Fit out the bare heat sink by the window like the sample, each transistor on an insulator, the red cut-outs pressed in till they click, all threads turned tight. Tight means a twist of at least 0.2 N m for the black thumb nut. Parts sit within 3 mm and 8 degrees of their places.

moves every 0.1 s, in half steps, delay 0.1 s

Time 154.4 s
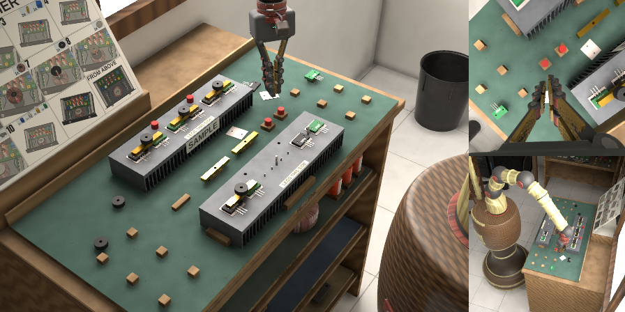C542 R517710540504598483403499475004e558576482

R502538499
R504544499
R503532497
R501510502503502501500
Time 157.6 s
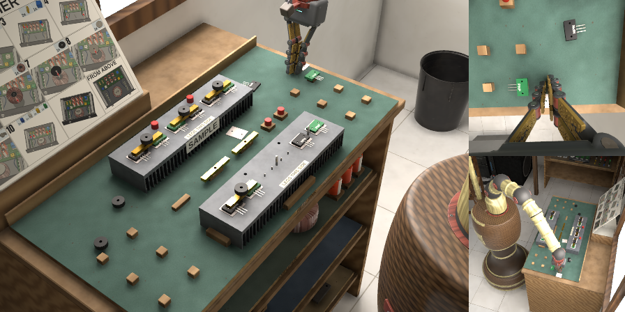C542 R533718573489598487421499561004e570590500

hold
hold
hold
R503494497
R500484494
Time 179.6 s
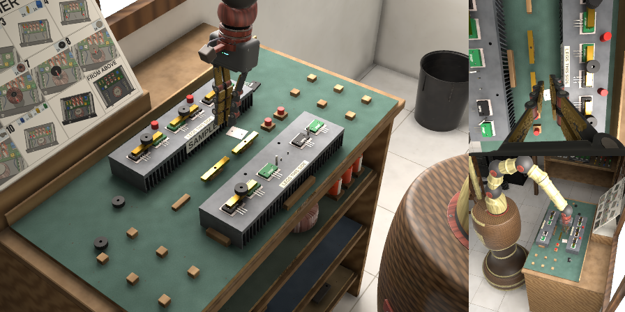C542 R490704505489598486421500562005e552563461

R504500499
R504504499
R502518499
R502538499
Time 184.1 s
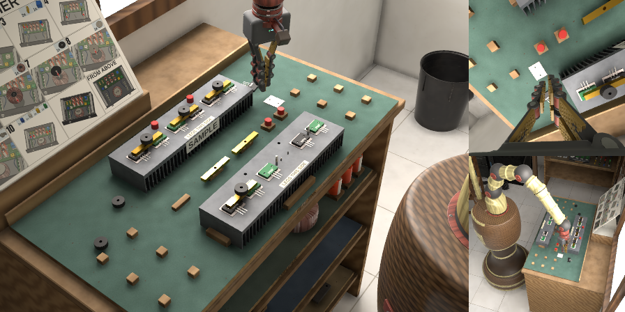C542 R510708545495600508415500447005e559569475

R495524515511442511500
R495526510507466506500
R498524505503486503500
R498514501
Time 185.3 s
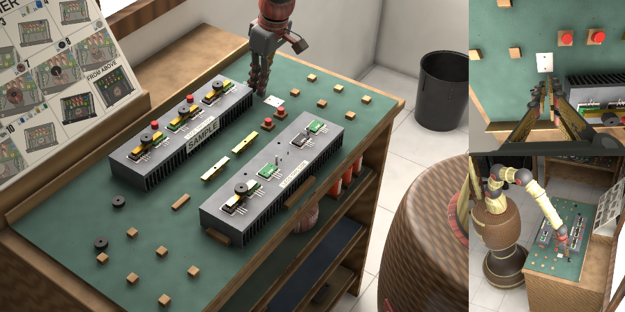C542 R509717548486598511438500421005e559574478

R502508499
R501508497
R505504496500498500500
R506504493500496500500
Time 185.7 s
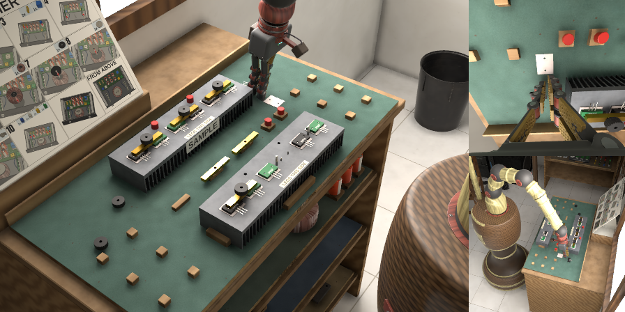C542 R509718548486598511438500421005e559575479

R509504490500488500500
R512504487500482500500
R522504489500482500500
R528504495500486500500
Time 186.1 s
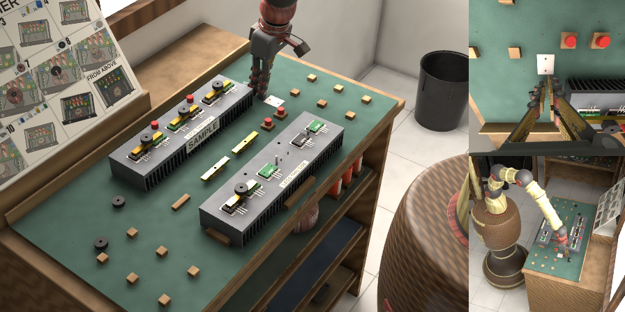C542 R509718548484598510445500416005e560574478

R532504498
R530504499
R525504497
R519504495
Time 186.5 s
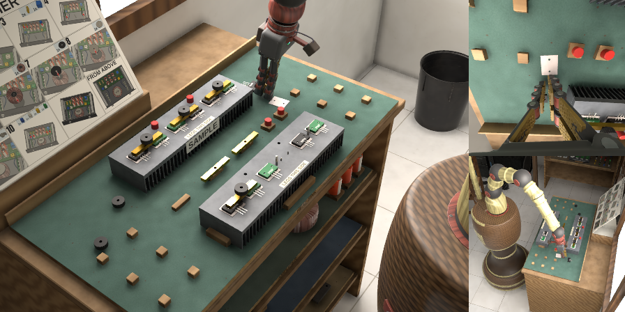C542 R514718548483598509449499414006e563574479

R514504492
hold
hold
hold
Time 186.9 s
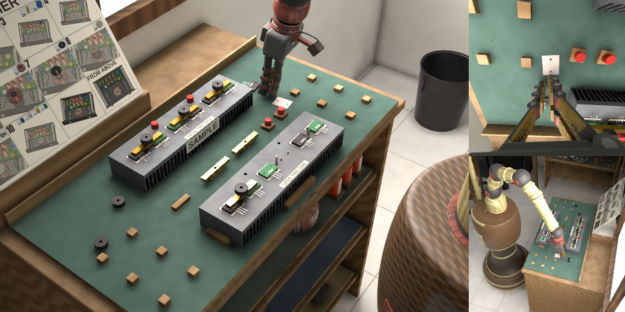C542 R515718548483598510449500414005e563573479

R501498497499500498500
R497496499
R496498500
R499502498
R507504495
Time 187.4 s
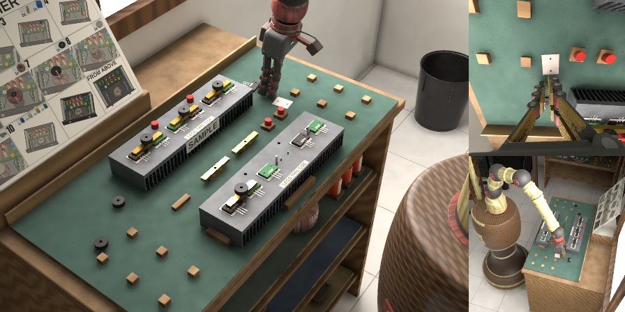C542 R515718548484598509449500414005e562574479

R514504492
R527504487500504500500
R537504485500508500500
R544504491499516498500
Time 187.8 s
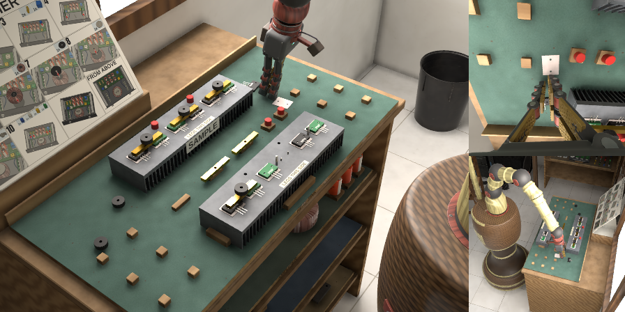C542 R517718547484598510447500415005e564572478

R540504497499522498500
R527504487499516498500
R514504475
R510504470
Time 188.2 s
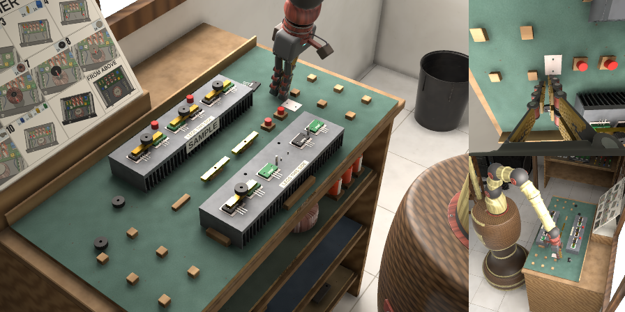C542 R522718546485598511438500422005e566571477

R512504476
hold
R510504492498500501500
hold
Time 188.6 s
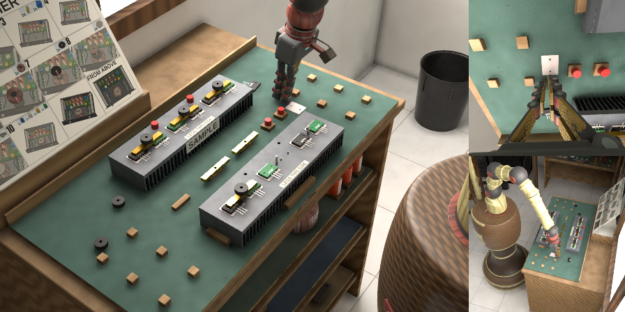C542 R523718543486598512438500422005e566570476

hold
R506504493499500498500
hold
hold
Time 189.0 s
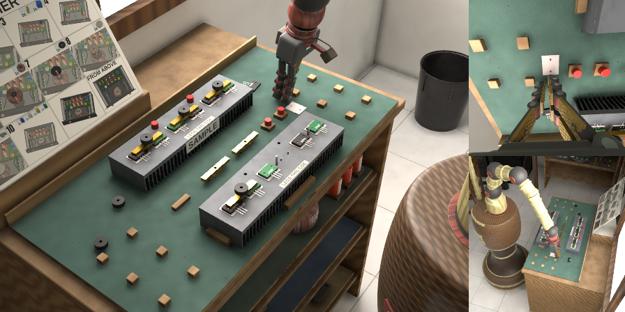C542 R523718543485598511437500422005e567570476

hold
R494504490
R486504486
R487498490
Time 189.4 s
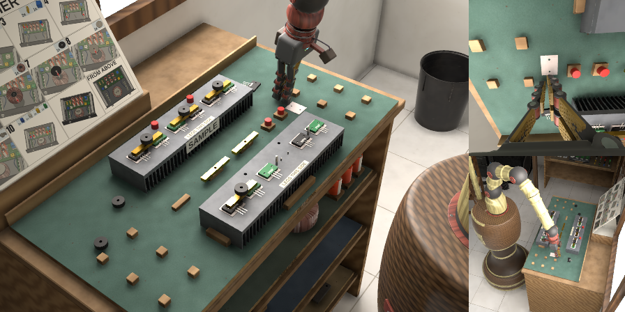C542 R522718542486598511437500422005e565570475

R495494498
R498496501
R501502497
R505502496
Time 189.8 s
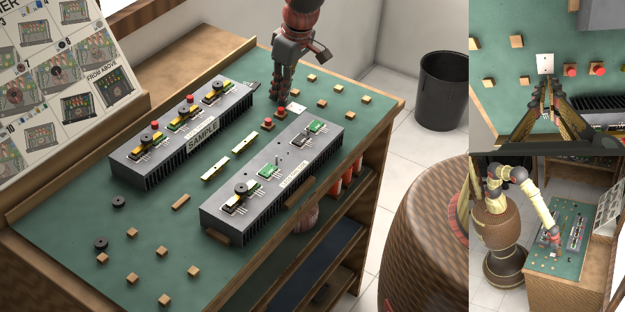C542 R521718542486598511438500422005e565570475

R506504493500496500500
R508504488500488500500
R511504485500482500500
R519504488498482501500
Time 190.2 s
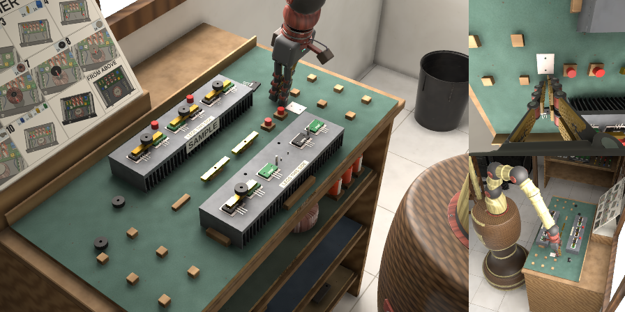C542 R521718541485598511443500418005e566569475

R528504495498486501500
R532504500
R532504500
R525504497
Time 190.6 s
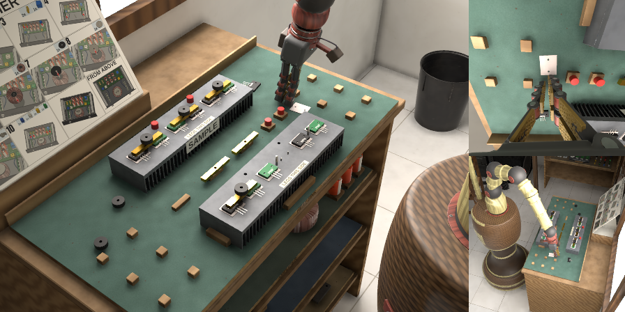C542 R526718542483598509448499415006e569569475

R519504493
hold
hold
hold
